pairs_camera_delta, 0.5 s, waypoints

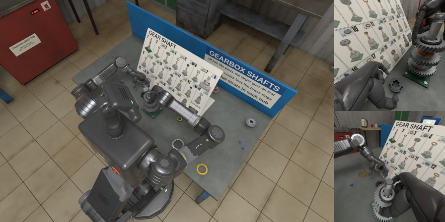R -99 -88 1198, -49 36 80, 18 -85 49, 50, tips 15 4 125, 15 91 126, 6 45 63, -10 43 56, -22 42 51. L -169 -156 1348, 11 86 50, -98 19 -11, 44, tips 15 -7 120, 15 -87 121, 6 -43 74, -10 -40 66, -21 -39 59. Base. Camera 1924, -1 -51 -86

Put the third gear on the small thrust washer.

R: position x=+0 y=+11 z=+17 grip=-15 thumb thumb_x=+1 thumb_y=+17 thumb_z=-1 index index_x=+0 index_y=-17 index_z=+0 middle middle_x=+0 middle_y=+0 middle_z=+0 ring ring_x=+0 ring_y=+0 ring_z=+0 little little_x=+0 little_y=+0 little_z=+0 | L: position x=+0 y=+0 z=+0 grip=+1 thumb thumb_x=+0 thumb_y=+0 thumb_z=+0 index index_x=+0 index_y=+0 index_z=+0 middle middle_x=+0 middle_y=+0 middle_z=+0 ring ring_x=+0 ring_y=+0 ring_z=+0 little little_x=+0 little_y=+0 little_z=+0 | base forward=+0 left=+0 turn_left=+0.0
